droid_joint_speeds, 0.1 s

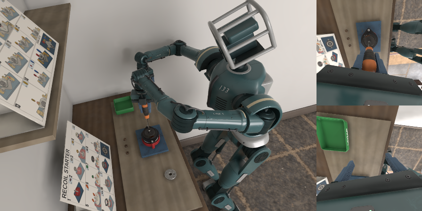R joints 53 74 -44 108 -97 102 -80, 403 -398 162, 1 0 -100, -94 -33 -1, 92. L joints 104 -2 -90 71 104 -93 -33, 455 -89 255, 1 -3 -100, -96 29 -2, 29. Torso joints 402. Base. Camera 523 754 1030, -12 -74 -67, -97 24 -10

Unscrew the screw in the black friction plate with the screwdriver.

[-0.01, 0.01, 0.00, 0.01, 0.00, -0.01, 0.00, 0.16, 0.18, -0.07, -0.26, -0.07, 0.23, 0.12, 1.89, 1.00, 0.003, 0.000, 0.000, 0.00]
